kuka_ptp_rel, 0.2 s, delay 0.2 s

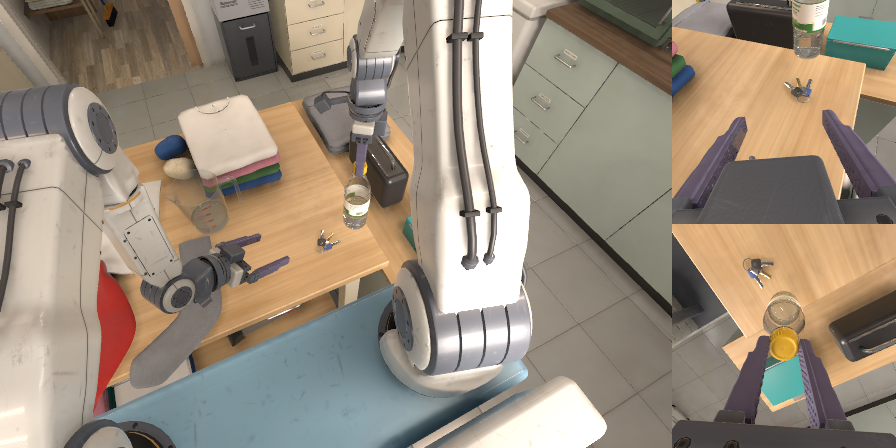R joints 16 37 110 1 33 108, 676 -297 1107, 0 1 -100, 82 -57 -1, 30. L joints -12 70 127 -46 -66 -14, 629 -53 985, 35 -74 -57, -91 -42 0, 80. Torso joints 933. Camera 224 -30 1661, 50 -23 -83, -42 -91 0

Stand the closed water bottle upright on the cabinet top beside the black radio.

R: PTP_REL {A1 3.62, A2 3.53, A3 -4.38, A4 0.46, A5 0.87, A6 0.41}
R: GRIP(0.0)
